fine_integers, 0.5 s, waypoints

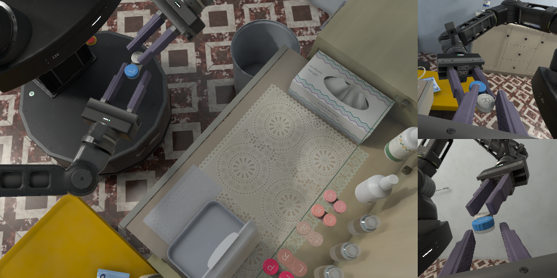R 395 -3 196, -33 95 0, 95 33 0, 42. L 387 26 237, -18 -91 -37, -98 19 0, 29. Camera 796 -217 961, -22 25 -94, 76 65 0
39493,-324,19582,-9608,-13472,-9619,4187,38690,2619,23685,13138,-15920,8847,2865

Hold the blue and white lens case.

39484,-316,19587,-9605,-13473,-9622,4187,39376,763,23091,13082,-15915,8927,2625
